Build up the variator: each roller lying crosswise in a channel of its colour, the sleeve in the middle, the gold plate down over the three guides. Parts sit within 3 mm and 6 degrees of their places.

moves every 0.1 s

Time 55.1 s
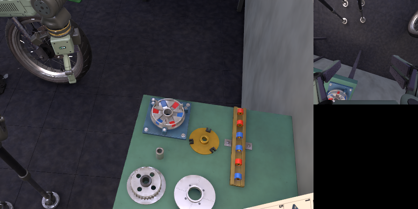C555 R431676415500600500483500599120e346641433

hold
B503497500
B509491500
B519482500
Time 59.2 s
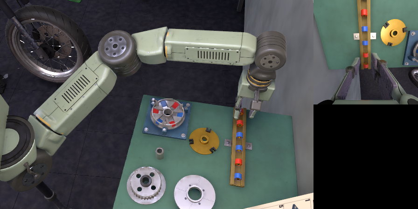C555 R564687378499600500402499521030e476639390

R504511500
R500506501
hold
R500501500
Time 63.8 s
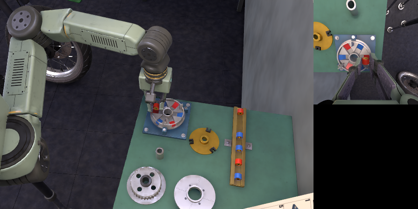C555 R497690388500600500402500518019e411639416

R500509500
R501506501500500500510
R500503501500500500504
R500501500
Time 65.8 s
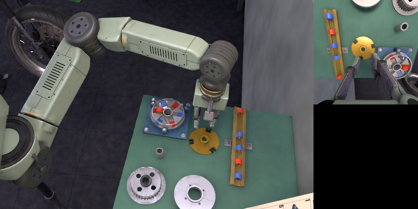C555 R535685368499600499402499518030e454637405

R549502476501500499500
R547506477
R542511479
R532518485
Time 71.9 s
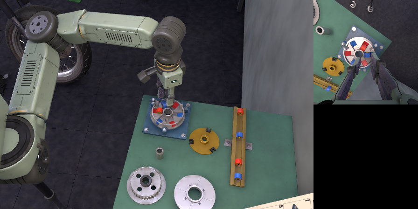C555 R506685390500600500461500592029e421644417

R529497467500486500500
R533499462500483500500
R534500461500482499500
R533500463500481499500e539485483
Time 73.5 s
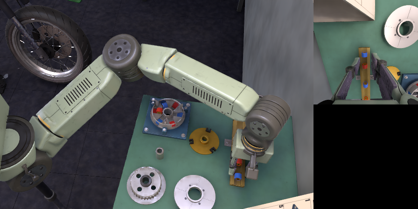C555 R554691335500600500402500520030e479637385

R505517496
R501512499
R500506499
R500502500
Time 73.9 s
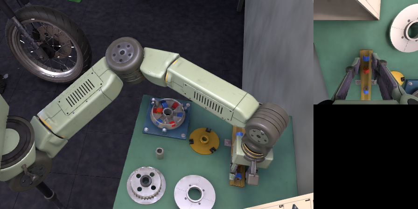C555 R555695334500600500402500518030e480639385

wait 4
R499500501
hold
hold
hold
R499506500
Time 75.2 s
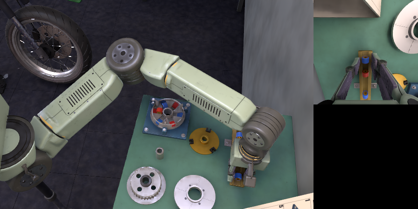C555 R554699335500600500402500519029e480641386

hold
hold
hold
R500494500500499500500
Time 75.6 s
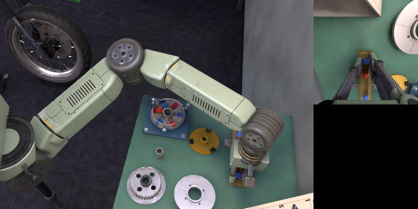C555 R554700335500600500402500518019e480641386

R499486500500498500495
R498475502499495500500
R494468505500492500500
R485468512500488500500
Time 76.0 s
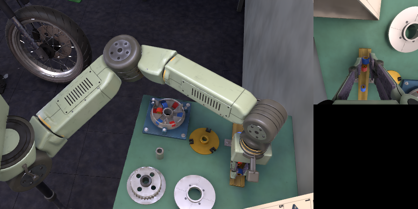C555 R553691336500600500401500512019e478637386

R476474518500485500500e480494518
R469486526500482501500e473501527
R465495530500481501500
R464500530500480501500
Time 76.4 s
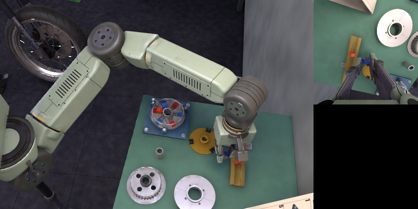C555 R542684345501600500401501488019e467635395

R464500528500481501500e465502526
R465501528500480501500e466510526
R466501528500480501500e465508523
R465501529500480501500e461501519
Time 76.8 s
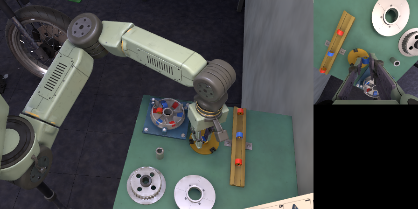C555 R527684357501600500408500461019e452636406

R464500529500480501500
R464500530500481501500
R463500530500481501500
R464501529500483500500
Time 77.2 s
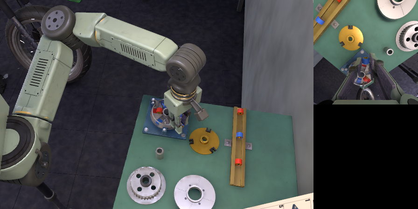C555 R512684369500600500422500437019e434635412

R468502526500486500500
R474504521500490501500
R480506517500492501500
R489508509
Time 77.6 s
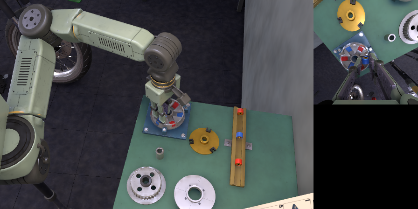C555 R501686378500600500434500425019e419636415

R495508504500498501500
R499505501
hold
hold
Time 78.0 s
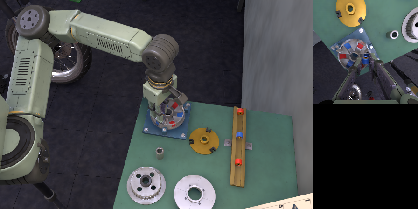C555 R500688379499600500435500424019e418637415

hold
R500504500
R500508500
R500511500500500499500
R500510500
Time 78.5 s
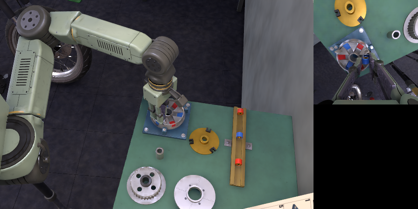C555 R500691379500600500435500424019e418638415

R499508500
R500505500500500500510
R500502500500500500504
hold
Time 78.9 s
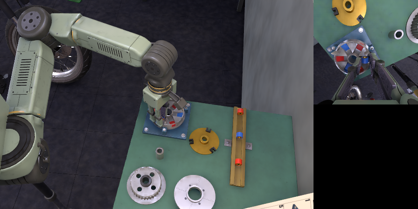C555 R500693379500600500435500424024e417639416

hold
hold
hold
R500494500
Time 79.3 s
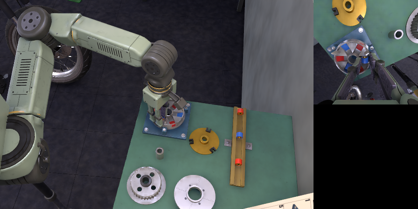C555 R500693379500600500435500424023e417639416

R501488500
R502483499500501500500
R505483497500503501507
R515487491500506500500
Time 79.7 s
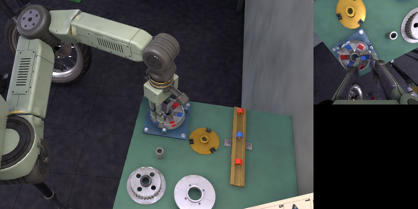C555 R501686378500600500433500426025e418637415

R525492486500510500500
R533497480500514500500
R536499478500517500500
R537500478500519500500
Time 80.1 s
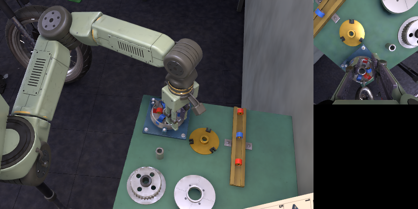C555 R515685370500600500419500441030e433636413

R536501479500519500500
R534500480500519499500
R533500480500519499500
R532500481500519499500
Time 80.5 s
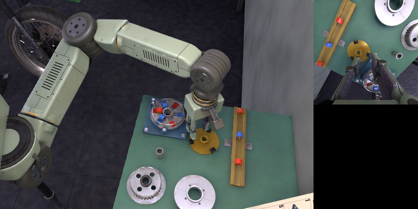C555 R528685362499600500406499465030e450638408

R532501481500519499500
R533501481500519499500
R534500480500519499500
R535501479500518500500
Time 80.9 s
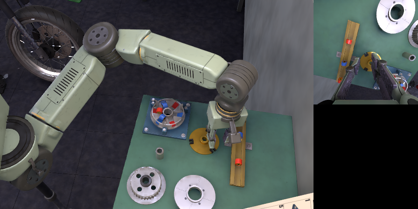C555 R542685354500600500400500492030e464640400

R535503479500518500500
R533508481500516499500
R529512483500514499500
R519517489500510499500
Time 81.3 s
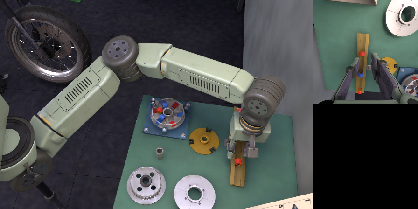C555 R555689346499600500401499513030e477643391

R512519493500508499500
R505516498
R501511499
R500505500
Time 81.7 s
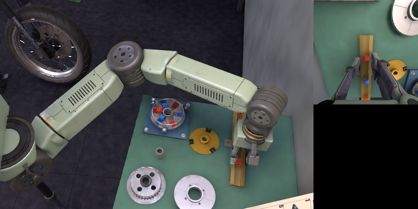C555 R557695345500600500402500518030e479647389

hold
hold
hold
R499506500
R499512501
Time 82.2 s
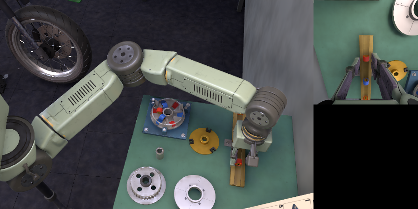C555 R557696345500600500402500518030e479647390

R499514501
R500511501500500500485
R500506500
R500503500
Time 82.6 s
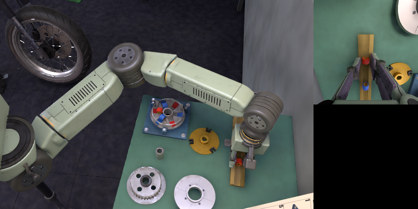C555 R557700345500600500402500518022e479650391

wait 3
R500500500500500500495
hold
hold
R500495500
R500489500500499500500
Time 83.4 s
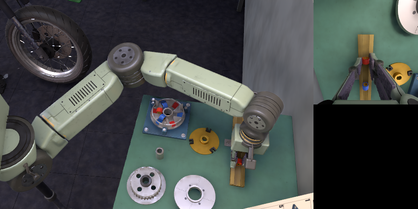C555 R557700345500600500402500518019e479649391

R500483500500494500500
R499480501500489500500
R496478502500485500500
R493477504500483500500
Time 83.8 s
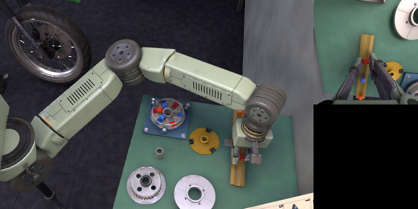C555 R556692346500600500400500505019e478645390

R490480507500481500500
R487484509500481500500
R485489511500480500500
R484494511500481501500
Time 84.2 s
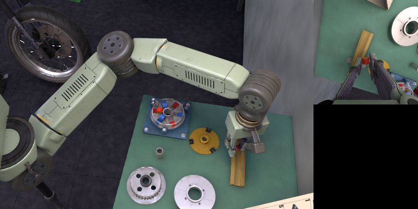C555 R551685349501600500402501478019e473640393

R484498511500480501500
R483499511500481501500
R483500511500481500500
R484500511500481500500
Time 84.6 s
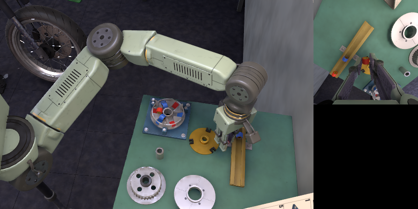C555 R544684354500600500412500452019e466638397

R485500510500480500500
R485500510500480500500
R485500510500481500500
R485500510500481501500
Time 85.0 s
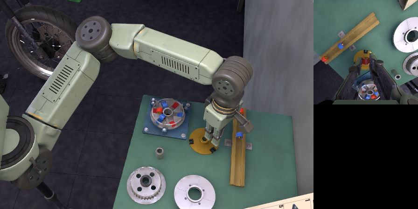C555 R538684358501600500429501430019e459636401

R485500510500481501500
R485500510500481500500e485500509
R485500511500480500500e486507511
R484500510500480500500e486506510
